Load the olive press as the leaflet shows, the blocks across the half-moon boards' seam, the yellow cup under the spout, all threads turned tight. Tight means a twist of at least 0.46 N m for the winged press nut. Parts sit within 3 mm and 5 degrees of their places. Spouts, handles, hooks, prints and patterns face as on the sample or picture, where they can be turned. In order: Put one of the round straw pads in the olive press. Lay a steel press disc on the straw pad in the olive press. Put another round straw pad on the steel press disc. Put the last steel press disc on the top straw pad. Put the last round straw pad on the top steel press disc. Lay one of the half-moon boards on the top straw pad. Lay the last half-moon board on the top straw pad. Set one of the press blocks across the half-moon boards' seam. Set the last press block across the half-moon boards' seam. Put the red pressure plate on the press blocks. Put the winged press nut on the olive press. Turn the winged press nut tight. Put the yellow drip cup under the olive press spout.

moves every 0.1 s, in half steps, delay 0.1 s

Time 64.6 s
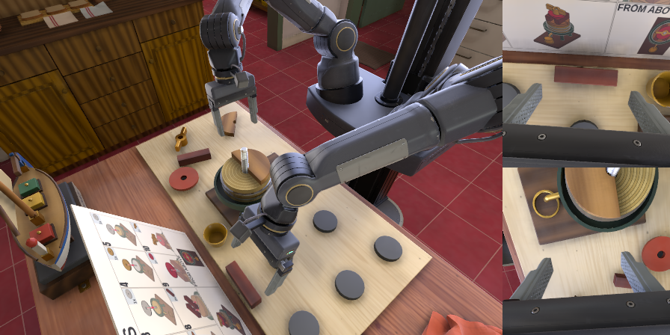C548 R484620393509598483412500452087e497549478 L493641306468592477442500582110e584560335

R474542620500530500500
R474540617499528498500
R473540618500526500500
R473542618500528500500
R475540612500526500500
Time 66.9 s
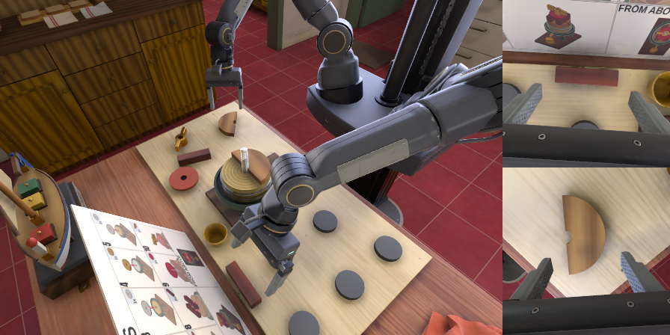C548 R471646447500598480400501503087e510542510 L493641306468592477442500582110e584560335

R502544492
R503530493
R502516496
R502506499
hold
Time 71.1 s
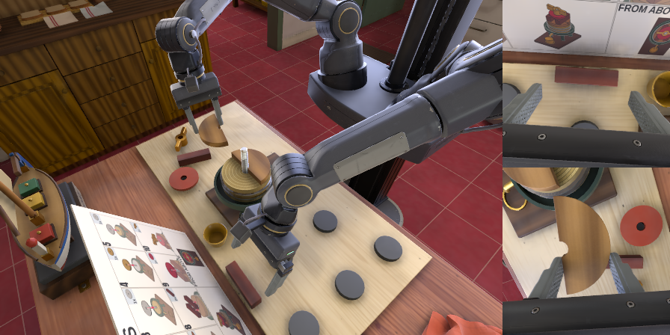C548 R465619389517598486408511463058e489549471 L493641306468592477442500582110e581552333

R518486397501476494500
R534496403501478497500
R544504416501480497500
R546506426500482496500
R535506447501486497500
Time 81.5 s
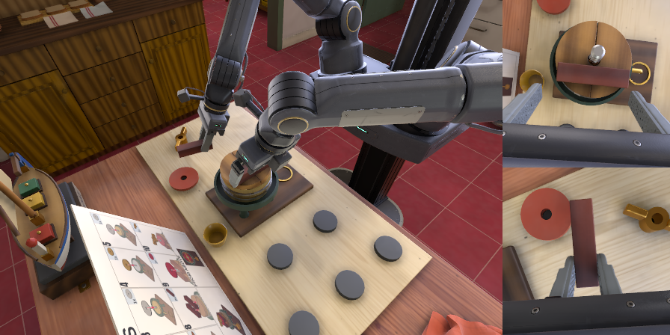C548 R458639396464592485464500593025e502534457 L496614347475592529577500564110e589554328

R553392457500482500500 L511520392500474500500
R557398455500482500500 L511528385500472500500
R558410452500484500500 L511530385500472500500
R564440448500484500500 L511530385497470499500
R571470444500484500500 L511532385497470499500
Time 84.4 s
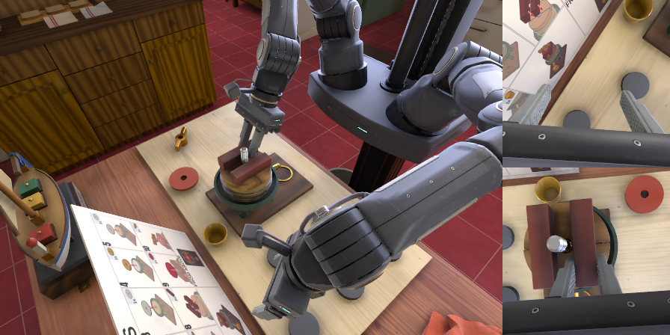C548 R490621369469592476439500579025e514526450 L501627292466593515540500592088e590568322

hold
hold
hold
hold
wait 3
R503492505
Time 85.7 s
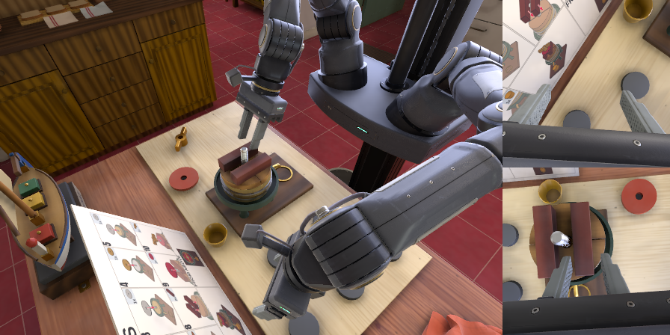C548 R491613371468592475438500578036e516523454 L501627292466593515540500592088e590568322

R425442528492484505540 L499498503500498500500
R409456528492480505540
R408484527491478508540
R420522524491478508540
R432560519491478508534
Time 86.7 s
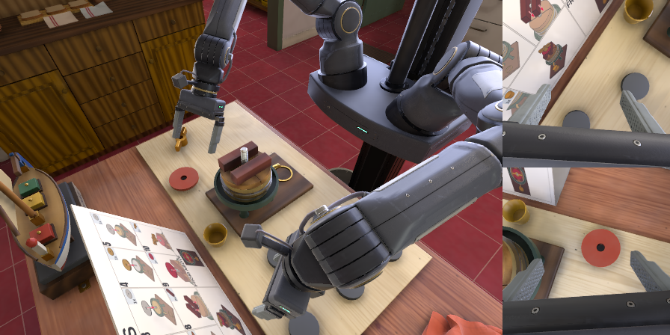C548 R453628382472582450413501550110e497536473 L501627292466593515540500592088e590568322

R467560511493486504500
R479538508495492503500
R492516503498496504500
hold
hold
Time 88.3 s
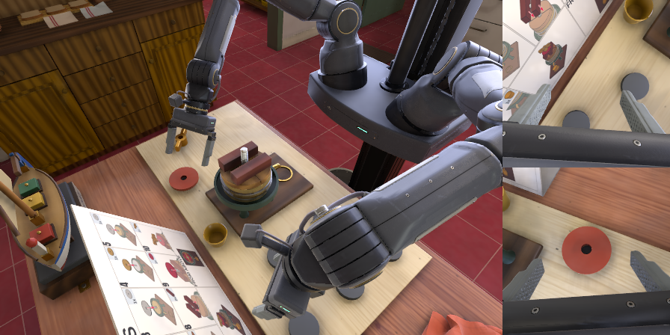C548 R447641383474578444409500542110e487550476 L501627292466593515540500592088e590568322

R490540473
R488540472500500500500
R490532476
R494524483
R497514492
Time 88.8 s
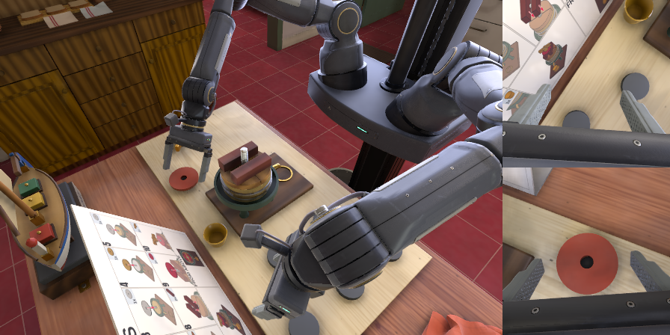C548 R444650376475579444409500542110e484560469 L501627292466593515540500592088e590568322

R499504498
hold
R501498502500500500462
hold
hold
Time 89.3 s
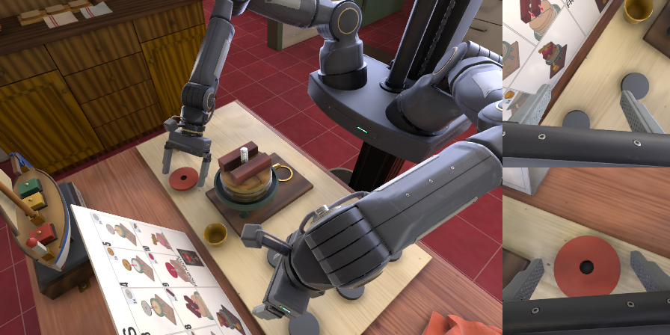C548 R443652375475579444409500542110e483562468 L501627292466593515540500592088e590568322

R503498501
hold
hold
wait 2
R501490502
R503480501
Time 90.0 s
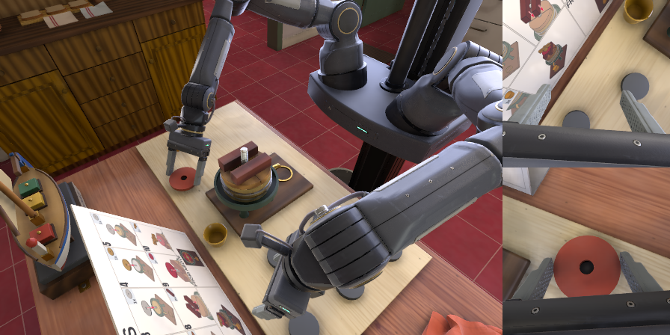C548 R443652375475579444409500542084e483562468 L501627292466593515540500592088e590568322

R506460499e510474501
R517440497
R528416492
R542404488
R550396483498498501500
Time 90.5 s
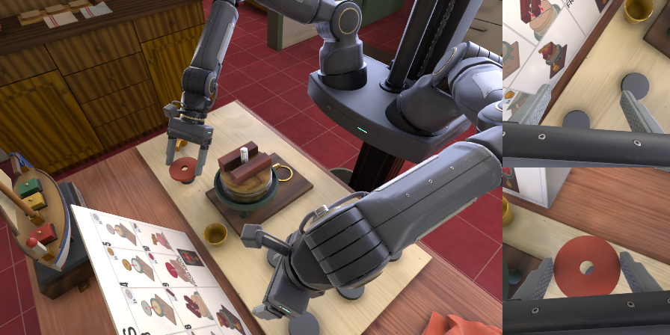C548 R447638373475579444409500542084e487553469 L501627292466593515540500592088e590568322

R557394481
R559392482500498500500
R559396482
R563406480
R566422478500498500500
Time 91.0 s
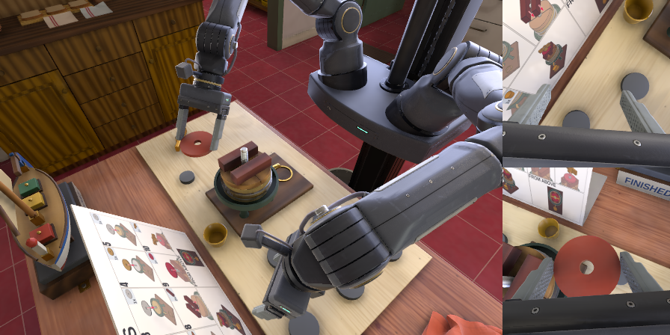C548 R462611368475579444409500541084e497536471 L501627292466593515540500592088e590568322

R576452474
R580482474
R578500475
R572506476499498498500
R555506482
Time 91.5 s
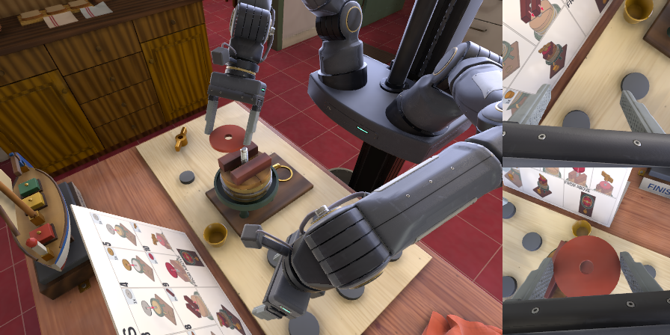C548 R483603361476579444408500540084e506527467 L501627292466593515540500592088e590568322

R535504492e516490481
R516500499e510494489
hold
hold
R499498503
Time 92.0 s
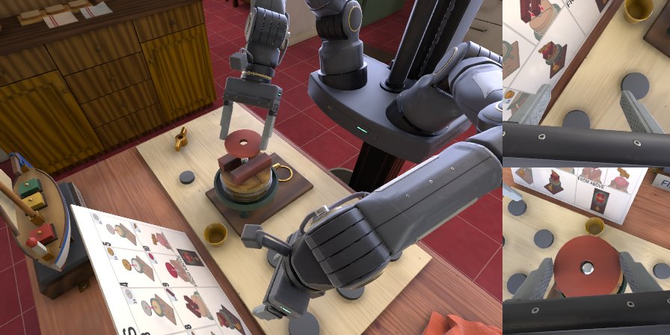C548 R489604359477579444408501539084e510525463 L501627292466593515540500592088e590568322

hold
hold
R501500502
R501502502501500502500
R501506502
R502508503
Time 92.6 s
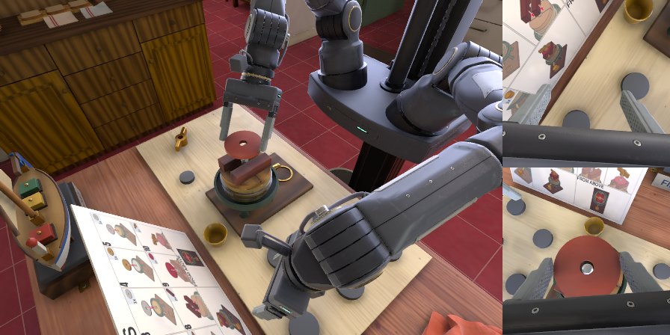C548 R489605358476579444408500539084e510525462 L501627292466593515540500592088e590568322

R502512503
R502514503500498500500
R501520502
R501526502500500500500
R502526503
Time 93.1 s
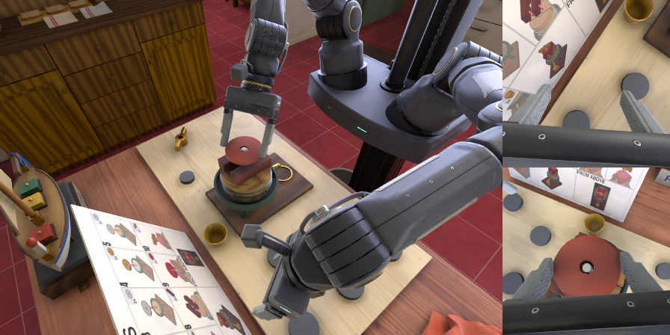C548 R489610358477580444408500538084e509526461 L501627292466593515540500592088e590568322

R502522503
R502514503
R501508502500500500516
R501502502
hold
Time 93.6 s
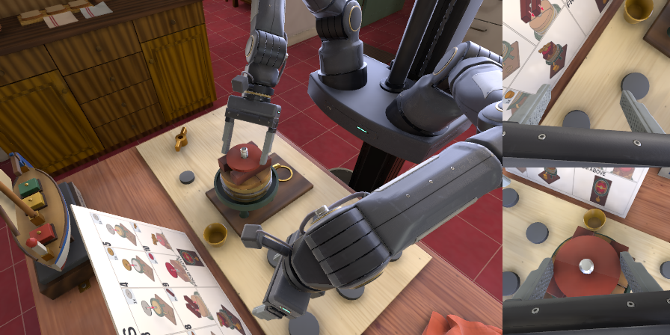C548 R489615358477580444408500539084e509527458 L501627292466593515540500592088e590568322

hold
hold
hold
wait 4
R500500504
hold
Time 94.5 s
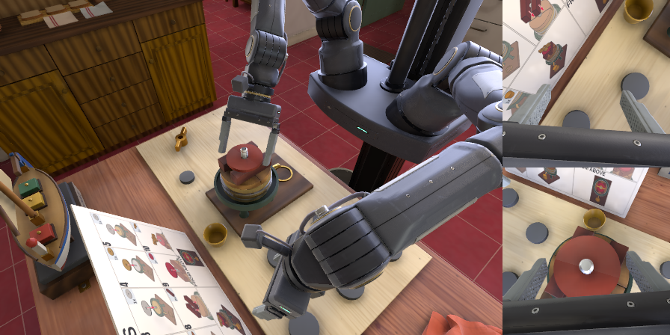C548 R489615358477580444408500539100e509527458 L501627292466593515540500592088e590568322

hold
hold
R503490508
R505482516
R507470526502500499500
R502462537503498498460
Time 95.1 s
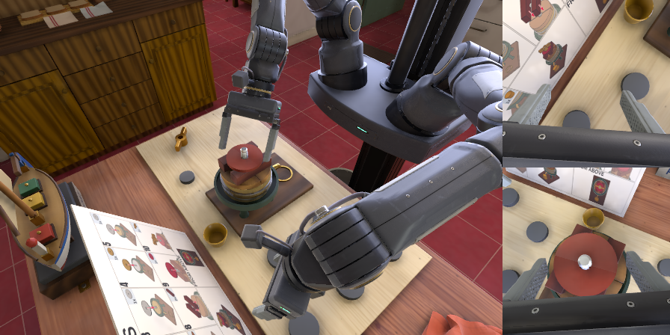C548 R489613361477580445408500539100e509526460 L501627292466593515540500592088e590568322

R480466555508496497500
R455476568512494497500
R433488577518492496500
R415498583522490493500
R407502589524488492500
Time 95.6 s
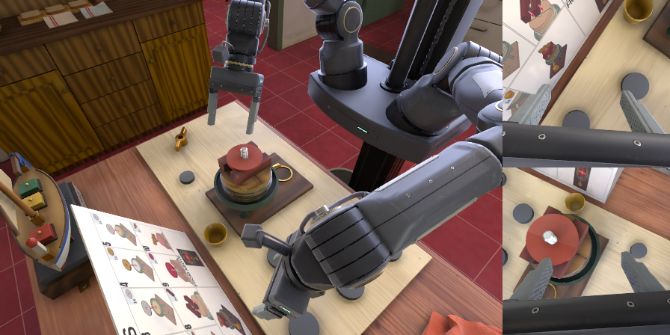C548 R479607377482586453406498534080e506526474 L501627292466593515540500592088e590568322

R407504589525488494500
R407508589527488495500
R414516584525488494500
R419536579525488494500
R430558569525488494500
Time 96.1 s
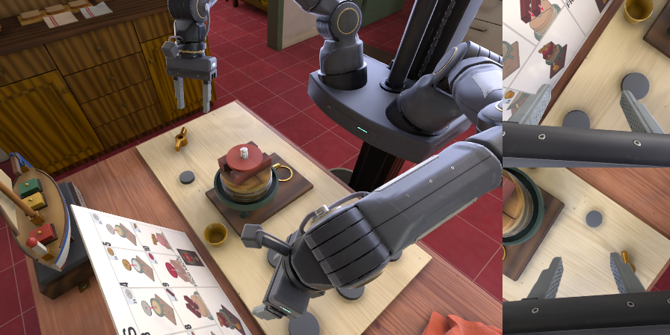C548 R454610400492596472403498523060e497535483 L501627292466593515539500592088e590568322

R441582560526490496500
R446594557526490496500
R452594551523490495500
R456584546520490495500
R467562535515492498500
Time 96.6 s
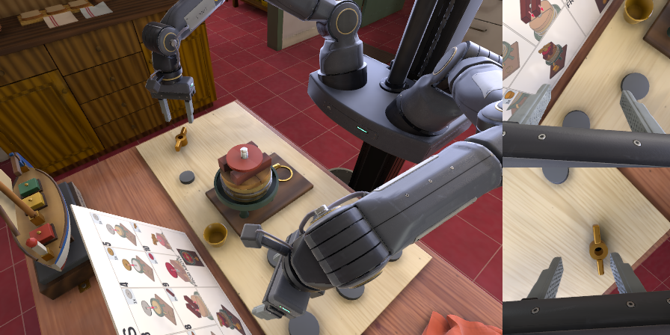C548 R438633415499600494401500513060e487550478 L501627292466593515540500592088e590568322

R480538522509496499500
R493516511
R499504503503500501500
hold
hold
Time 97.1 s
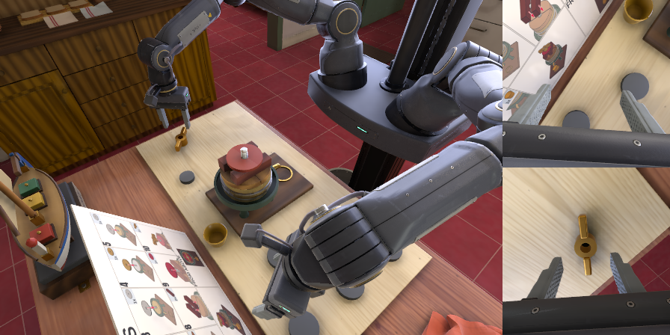C548 R434640419500600500401500510060e484557475 L501627292466593515540500592088e590568322

R501498502
hold
R501504502
R504512502498498501500
R504528502
R503544501e494520490
R503554501
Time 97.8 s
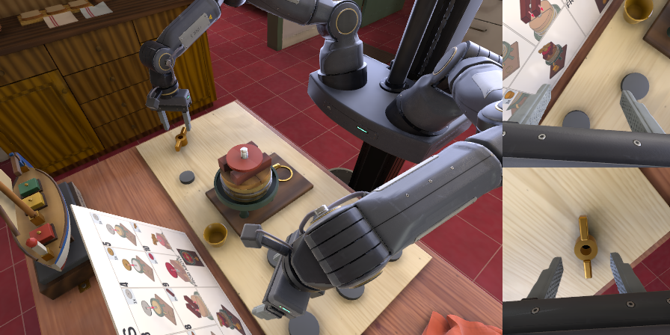C548 R434643419500600500400500509060e484559475 L501627292466593515540500592088e590568322

R501550502
R501538502
R501524502
R501512502
R502504503
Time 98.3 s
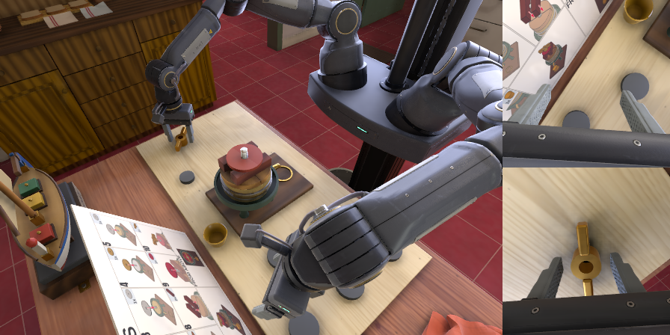C548 R434655418500600500400500509060e482564473 L501627292466593515540500592088e590568322

hold
R503498501500498500500
R501496502500498500463
hold
R501498502
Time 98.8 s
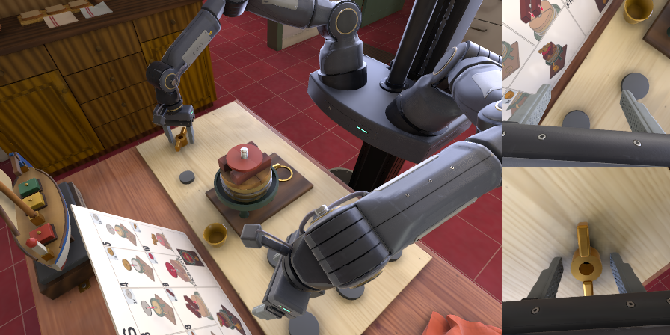C548 R434656419500600500400500508060e482565473 L501627292466593515540500592088e590568322

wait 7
R502498499
hold
hold
R503492501
R504482500
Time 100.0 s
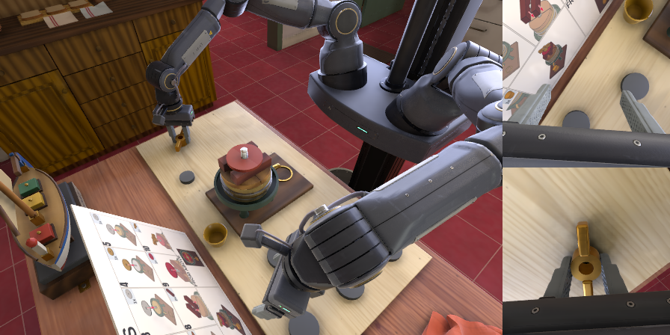C548 R434655419500600500400500508034e482565473 L501627292466593515540500592088e590568322

R508464495500496500500
R515448486500490500500
R530434469500480500500
R545426455500468500500
R557424443500460500500
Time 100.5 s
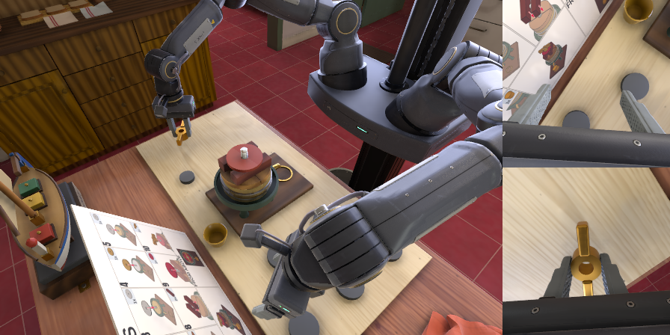C548 R439644414500600500400500497034e484559473 L501627292466593515540500592088e590568322

R561424436500456500500
R561424436500456500500
R564424436500454500500
R564424436500454500500
R564424436500456500500
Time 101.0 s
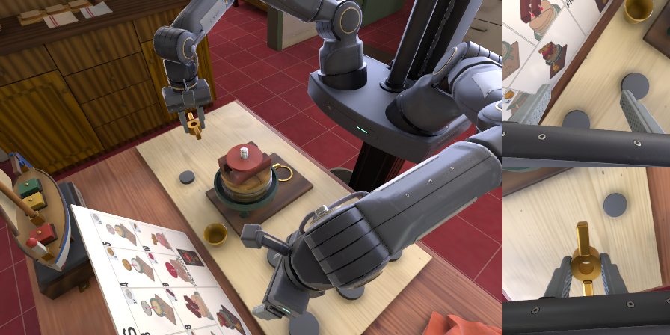C548 R455624396500600500410500457034e489549467 L501627292466593515540500592088e590568322

R561424436500456500500
R563426435500454500500
R564436436500456500500
R566448433499456498500
R563472435500460500500
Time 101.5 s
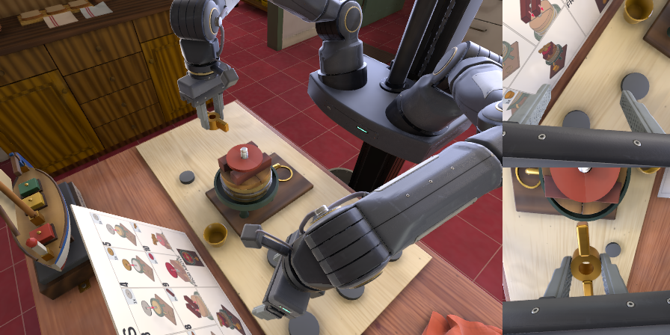C548 R472605378500600500435500424034e495544455 L501627292466593515540500592088e590568322

R564492436500462500500
R562504440500464500500
R554508447500470500500
R538506462498478501500
R524504478497486499500
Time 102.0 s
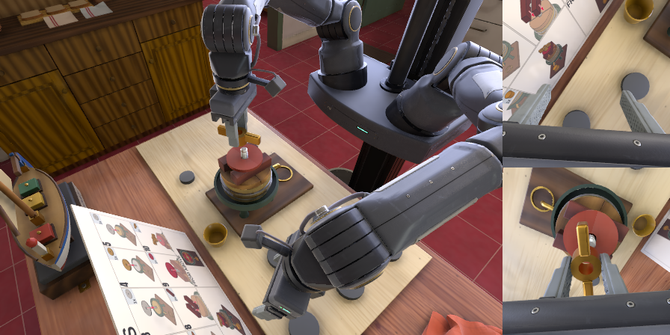C548 R488605362500600501463501407034e501547440 L501627292466593515540500592088e590568322

R510500494
R504498500
hold
hold
hold
hold
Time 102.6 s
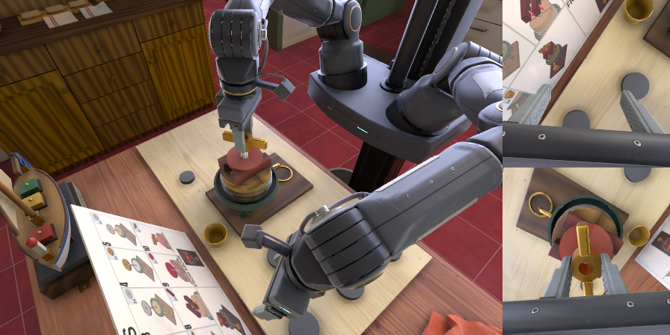C548 R490605360500600500467500406034e502548438 L501627292466593515540500592088e590568322

R499498506
hold
R499496506
hold
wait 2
R500500504501500502500
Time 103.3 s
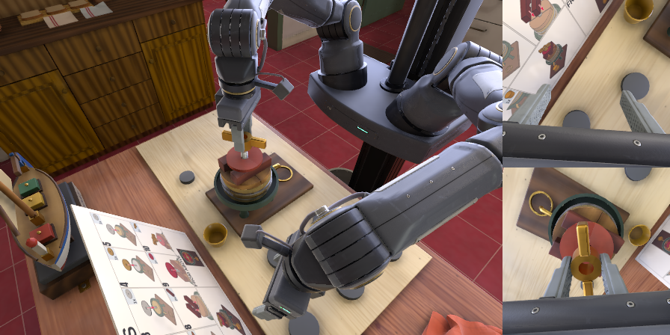C548 R490605360500600500467500406034e502548438 L501627292466593515540500592088e590568322

R499502503503498505500
R498506504501498506500
R499508506500498504500
R499508506502500503500e504500495
R499508503501500502500e504500495
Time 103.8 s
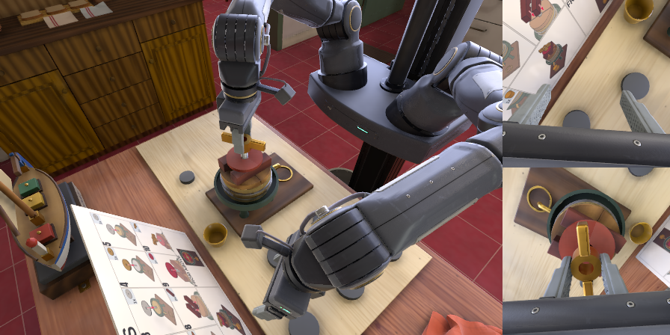C548 R489607361497600501468500405034e502548438 L501627292466593515540500592088e590568322

R501508502
R500510504
R500506504
hold
hold
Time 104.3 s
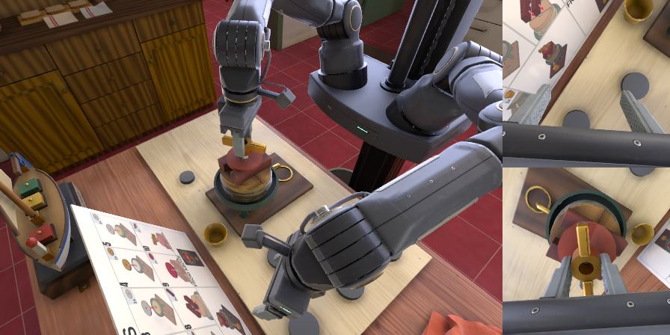C548 R489609360497600501468500405034e502548438 L501627292466593515540500592088e590568322

R499504503501510502500
R500504504501522502500
R500504504501530502500
R500502504501532502500
R500502504501534502500
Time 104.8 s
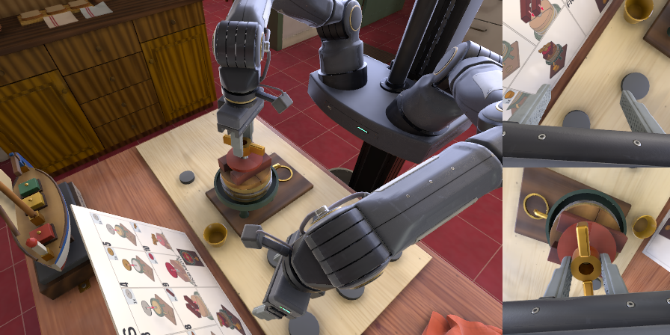C548 R489609360497600502453500412034e502548437 L501627292466593515540500592088e590568322

R500502504501534502500
R500502504501532502500
R500502504501526502540
R500502504501516502540
R500502504501506502540
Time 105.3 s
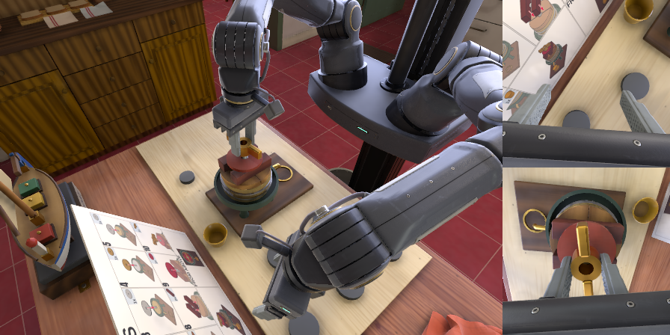C548 R489609361498600502432500427034e503547437 L501627292466593515540500592088e590568322

R500502504501502502540
R500502504501500502540
R499500503500500500540
R501498502500500500536
hold
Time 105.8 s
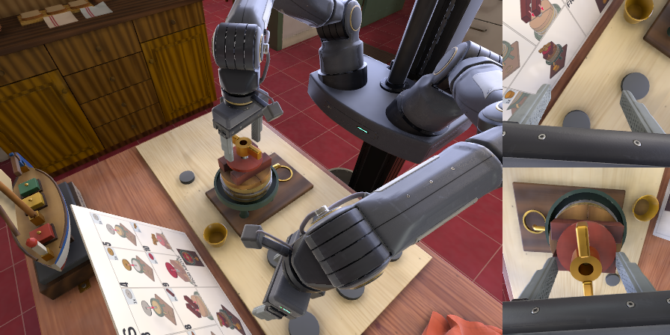C548 R489610361497600503431500428074e503547437 L501627292466593515540500592088e590568322

hold
R500500504
R501500509
R499498536
R500498564
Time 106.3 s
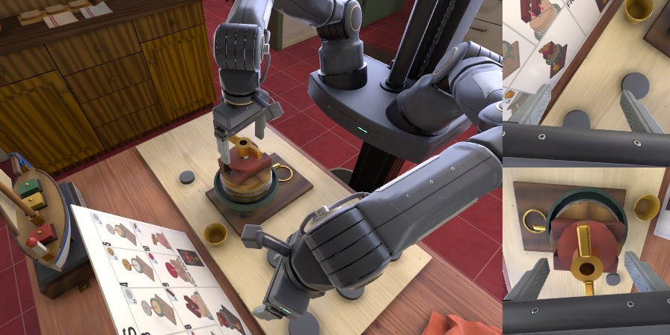C548 R489610362497600503431500428096e503547437 L501627292466593515540500592088e590568322

R509498579
R527498573
R547498553
R563500534
R569500502
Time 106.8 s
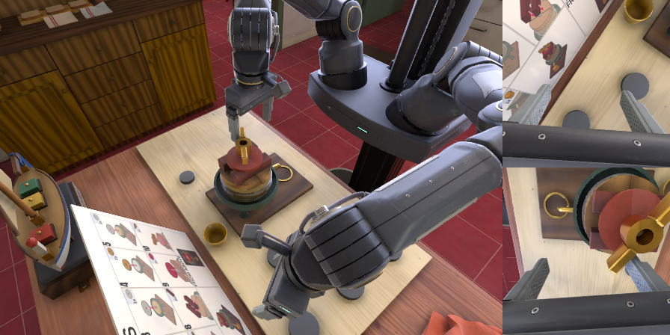C548 R496610378497600503431500428096e500539453 L501627292466593515540500592088e590568322

R566500473
R545500448
R519500436
R486500436
R460500447
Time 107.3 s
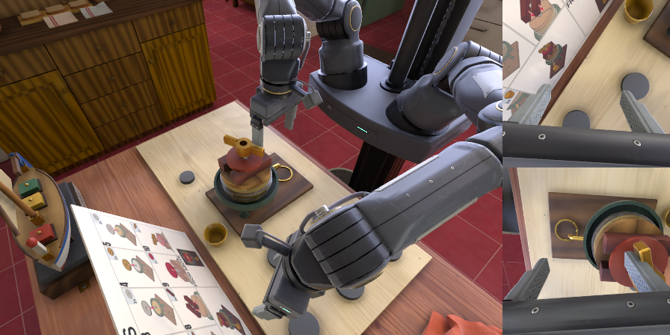C548 R507610367497600503431501428095e504539445 L501627292466593515540500592088e590568322

R439500474
R432500500
R436500530
R452500556
R481500571
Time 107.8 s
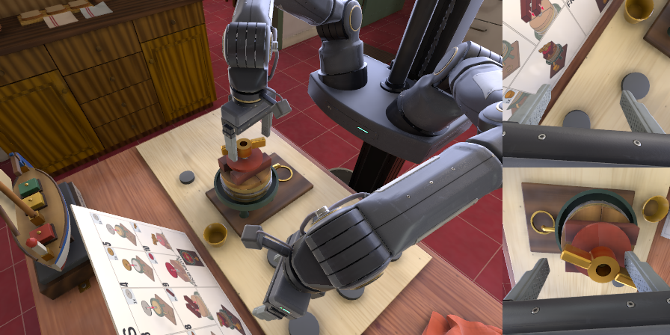C548 R492611365498600503431500428096e502545440 L501627292466593515539500592088e590568322

R513500570
R543500558e504466547
R561500537e513470525
R570498506
R565498476
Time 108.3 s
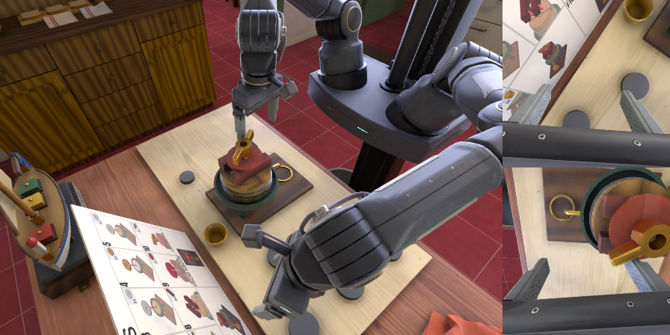C548 R499611379497600503431500428096e501537454 L501627292466593515540500592088e590568322

R545500451
R522502437
R490502435
R463500445
R442500470
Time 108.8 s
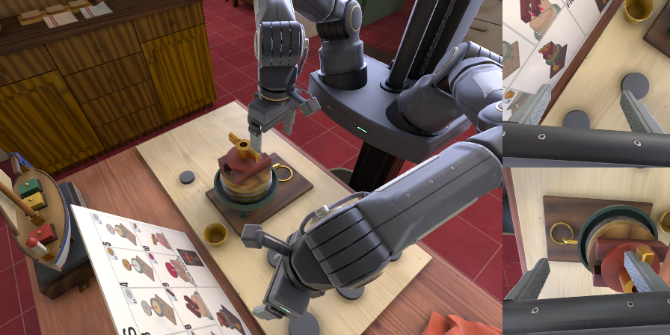C548 R505611365497600503431501428095e504541442 L501627292466593515540500592088e590568322

R431500496
R434500530
R451500554
R481500568
R509498572
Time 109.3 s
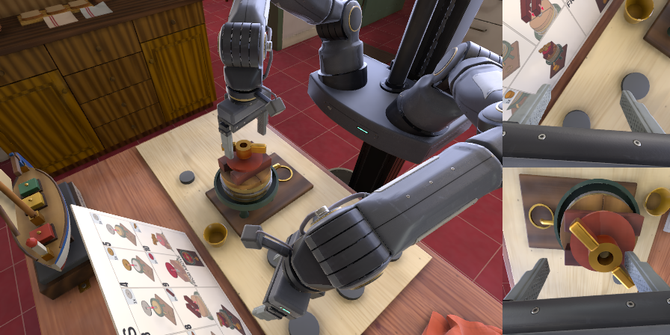C548 R490612369497600503431500428096e501545443 L501627292466593515540500592088e590568322

R539498558
R560500540
R570500510
R567500479
R548500452
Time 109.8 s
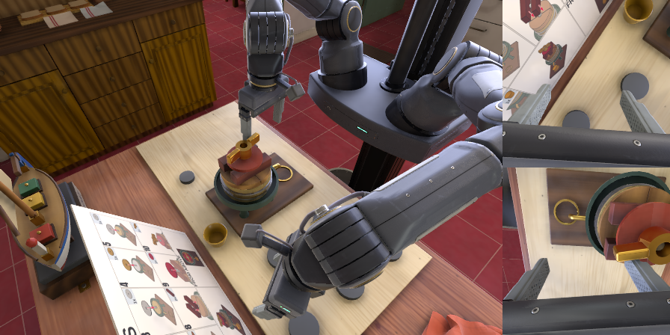C548 R502612378497600503431500428096e501537454 L501627292466593515540500592088e590568322

R526500436
R495500435
R467500443
R443500465
R431500491
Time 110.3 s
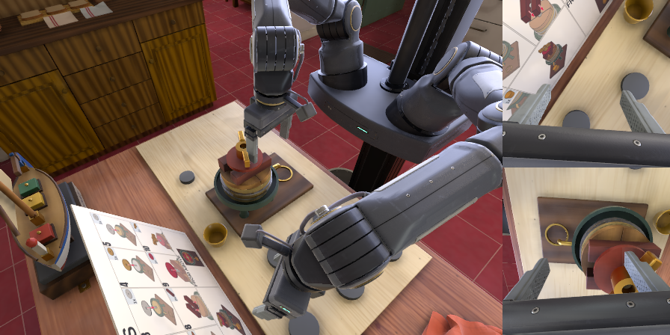C548 R502612362498600503431501428095e504543440 L501627292466593515540500592088e590568322

R434500527
R450500552
R476500567
R505500572
R537500559
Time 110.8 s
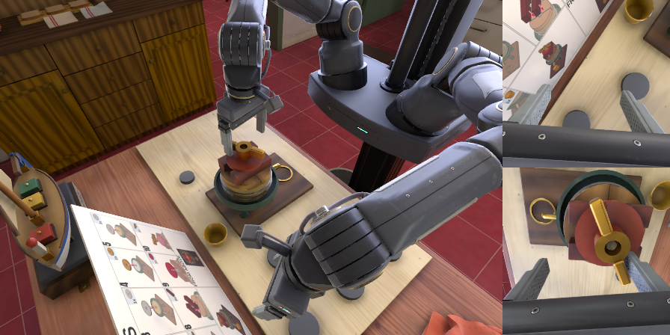C548 R490613372497600503431500428096e499544446 L501627292466593515540500592088e590568322

R557500542
R568498512
R568498484
R553500453
R529500437
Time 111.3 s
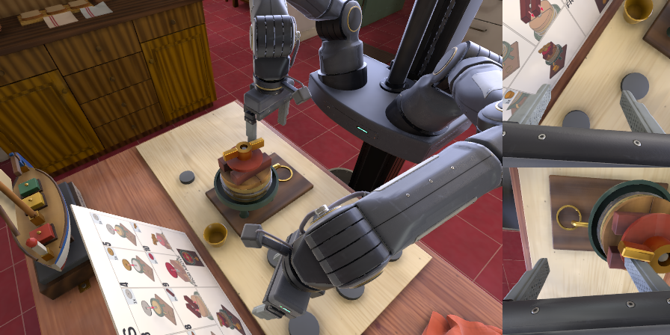C548 R505613376497600503431500428096e501538452 L501627292466593515540500592088e590568322

R496500437
R468500442
R445500464
R434500489
R443500507
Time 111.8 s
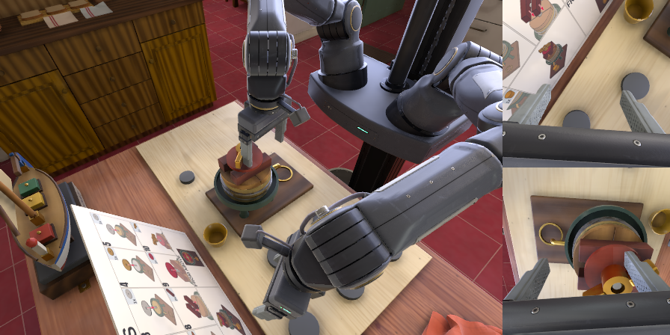C548 R499613362497600503431501428095e504545438 L501627292466593515540500592088e590568322

R461500517500498500470
R478498509500488500500
R483498496498478501500
R488500489498474501500
R492500491500474500500
